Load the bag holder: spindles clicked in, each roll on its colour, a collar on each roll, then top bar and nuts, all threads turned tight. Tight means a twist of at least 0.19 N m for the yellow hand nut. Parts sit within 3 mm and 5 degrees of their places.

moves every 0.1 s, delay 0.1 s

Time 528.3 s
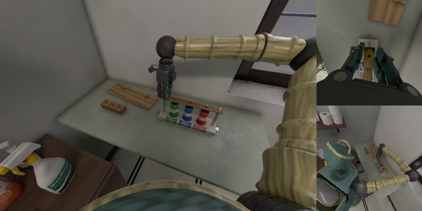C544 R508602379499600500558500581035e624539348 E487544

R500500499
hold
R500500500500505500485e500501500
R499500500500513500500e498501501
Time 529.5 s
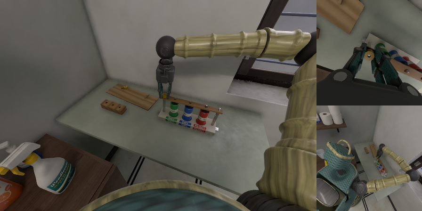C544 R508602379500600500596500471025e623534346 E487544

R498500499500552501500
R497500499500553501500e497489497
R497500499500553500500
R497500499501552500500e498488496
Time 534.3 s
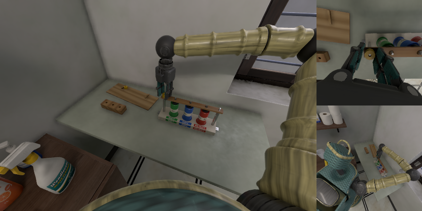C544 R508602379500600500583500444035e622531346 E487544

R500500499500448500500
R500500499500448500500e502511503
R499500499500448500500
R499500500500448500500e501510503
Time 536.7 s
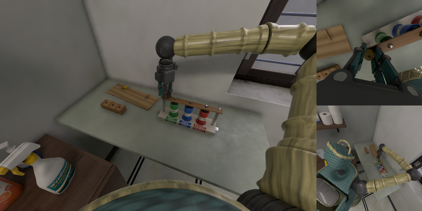C544 R508602379501600500539499408024e621528345 E487544

R496500499501553501500e498489496
R496500500501552501500e497489497
R496500500501552501500e497488496
R496500500501552501500e496486495
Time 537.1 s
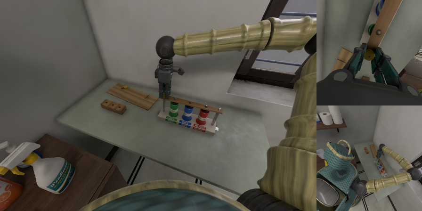C544 R508602379500600499463499407024e620524343 E487544

R497500501501552501500e494486495
R497500501501553500500
R497500501501553500500e494484494
R497500501502552500500e494485495
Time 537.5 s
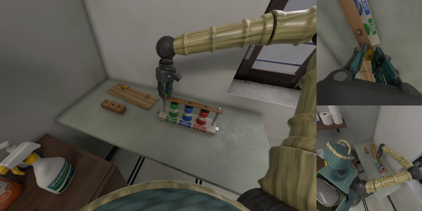C544 R508602379500600499405499469024e618516340 E487544

R497500501502552500500
R498500502501552500500e491481493
R498500502501552500500e491483493
R498500502501553500500e490482493
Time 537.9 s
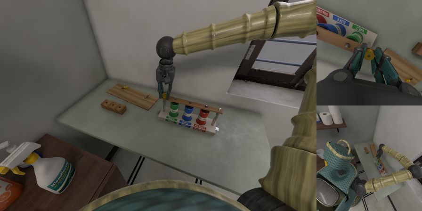C544 R508602379500600500406500535024e616510338 E487544

R498500501501553500500
R499500501501552500500e487478491
R499500501501552500500e487479491
R499500501501549500500
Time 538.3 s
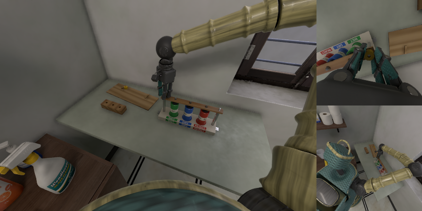C544 R508602379500600500468500595024e610500334 E487544

R499500501500531500500e490486493
R499500500
hold
hold
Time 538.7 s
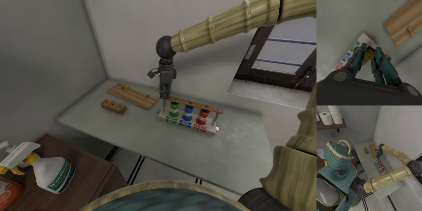C544 R508602379500600500494500600024e608496332 E487544

R499500500501492500511
R499500500501481500500e506509505
R499500500500466500500
R500500500500454500500e513520509
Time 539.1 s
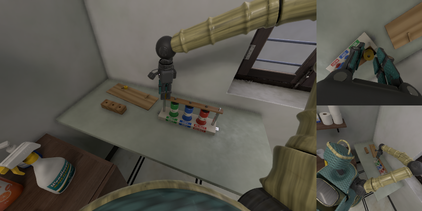C544 R508602379500600500475500597035e609498333 E487544

R500500500500448500500e514523510
R500500500500447500500e512522509
R500500500500448499500e510520508
R499500499500448499500
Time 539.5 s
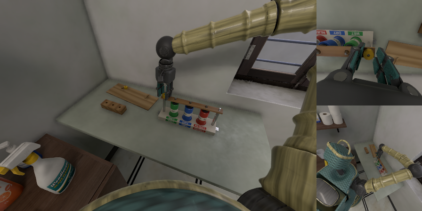C544 R508602379500600500414500552035e614506337 E487544

R499500500500447500500e508518507
R499500500500447500500
R500500500500448500500e508518507
R500500500500448500500
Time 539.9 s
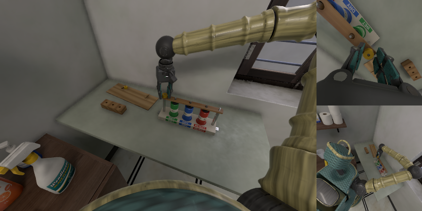C544 R508602379500600500403500476035e617514340 E487544

R500500499500448500500e506517506
R499500499500447499500
R500500500500447499500e504515506
R499500500500448500500
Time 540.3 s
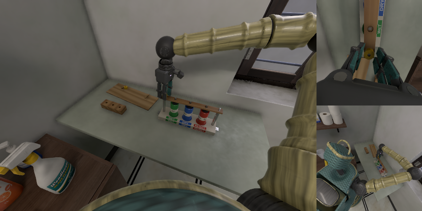C544 R508602379500600500449500414035e620521342 E487544

R500500500500448500500e504514504
R500500500500451500500
R499500500500469500500
hold
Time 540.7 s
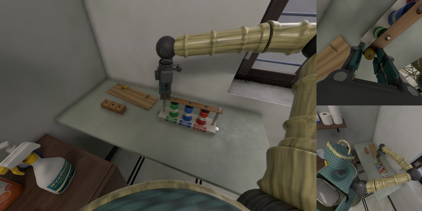C544 R508602379499600500519500402035e621526344 E487544

hold
R500500499
R500500499500500500500
hold
R499500500500504500480e500502501
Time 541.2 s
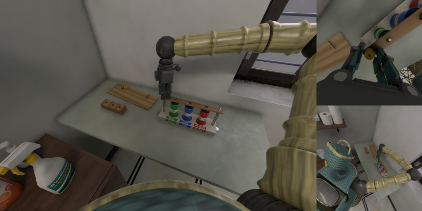C544 R508602379500600500523500403035e622527344 E487544

R499500500500512500500e499500501
R500500500500525500500
R500500500500539500500e497491497
R499500500500547500500
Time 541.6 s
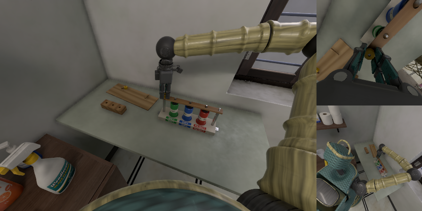C544 R508602379500600500497500400024e621526344 E487544

R499500500500550500500e496488496
R498500500500551500500
R498500500500552500500e495486496
R498500500500543500500
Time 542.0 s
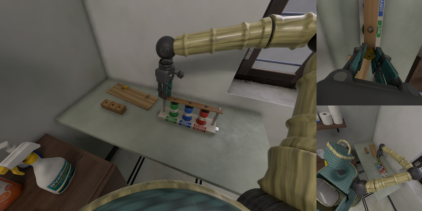C544 R508602379500600500433500426025e620521342 E487544

R498500500501524501500
hold
R498500500500505500500
hold
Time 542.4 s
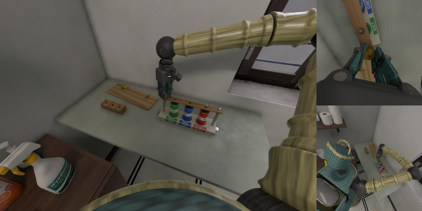C544 R508602379500600500416500445024e619518341 E487544

hold
R498500500500504500515
hold
hold
hold
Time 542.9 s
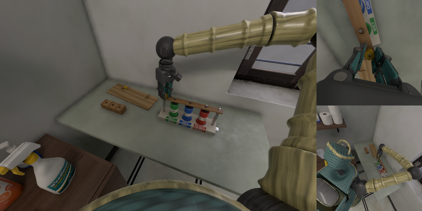C544 R508603379500600500415500447038e619518341 E487544

hold
hold
R499493501
R497482502500499500500
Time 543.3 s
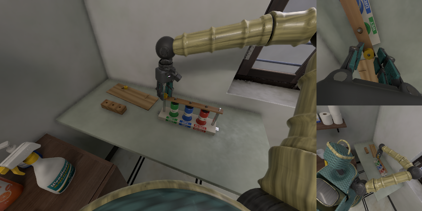C544 R508602379500600500414500448039e619518341 E487544

R488479509500497500500e490495503
R475486522500494500500e475497514
R465497533500492500500e463499522
R461506537500491500500e458502525
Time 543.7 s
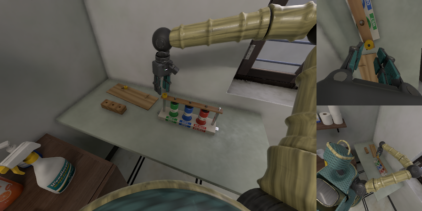C544 R503595384500600500417500445039e613515344 E487544

R461512535501491500500e457507526
R462515534501492500500e457510525
R462517535501492500500e458512523
R462519535501492501500e458514521
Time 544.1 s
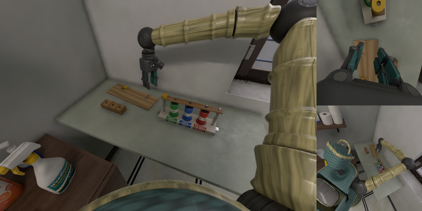C544 R486599399500600500424500434039e595518354 E487544

R463519535501492501500e458517520
R464519534501491500500e458519519
R463520534501491500500e457520517
R463521534501492500500e456521515
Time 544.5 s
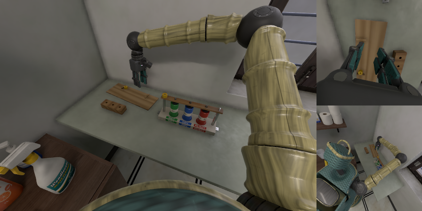C544 R468608416500600499435500424039e571527365 E487544

R464521534501492501500e456523514
R464521534501491501500e455524512
R464522533501492500500e453526510
R465522532501492500500e452528508
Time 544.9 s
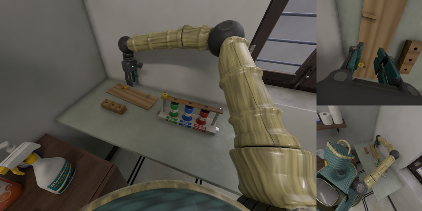C544 R453617431500600499445499417039e550538371 E487544

R470521528501493500500e458527505
R479518520501495500500
R489512512
R496505505
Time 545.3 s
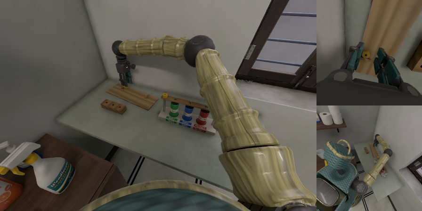C544 R442625441501600499452499413039e538546372 E487544

hold
hold
hold
hold
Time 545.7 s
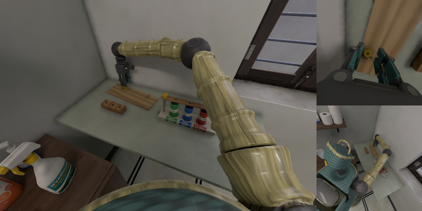C544 R441626443500600500452500412039e536547372 E487544

hold
R501499499
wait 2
R500500500
hold
R500502500
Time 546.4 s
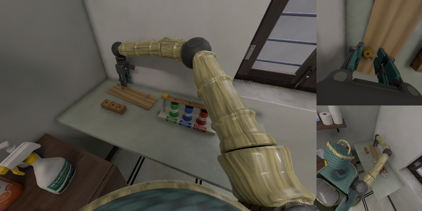C544 R441626443500600500452500412039e536547372 E487544

R500510500
R500519501
R500521501500499500500
R499516500
